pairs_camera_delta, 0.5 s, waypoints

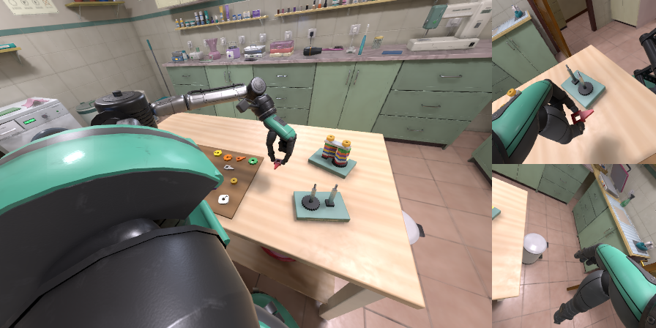R 370 59 92, 11 73 67, 82 -45 35, 96, tips 15 -12 123, 21 106 124, 4 106 125, -13 107 122, -28 104 102. L 106 -14 526, -1 87 49, -87 -25 43, 10, tips 15 -28 124, 15 -62 126, 7 -44 67, -10 -41 60, -22 -40 55. Base. Head 56 38. Camera 1291, -11 -73 -67

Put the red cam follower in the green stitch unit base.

R: position x=+0 y=+0 z=+0 rotation rx=-0.1 ry=-0.1 rz=+0.0 thumb thumb_x=+0 thumb_y=+0 thumb_z=+0 | L: position x=+73 y=+19 z=-57 rotation rx=+3.9 ry=+25.1 rz=+23.0 grip=-10 thumb thumb_x=+0 thumb_y=-5 thumb_z=-1 index index_x=+1 index_y=+5 index_z=-1 middle middle_x=+0 middle_y=+0 middle_z=+0 ring ring_x=+0 ring_y=+0 ring_z=-1 little little_x=+1 little_y=+0 little_z=+0 | base forward=+0 left=+0 turn_left=+0.0
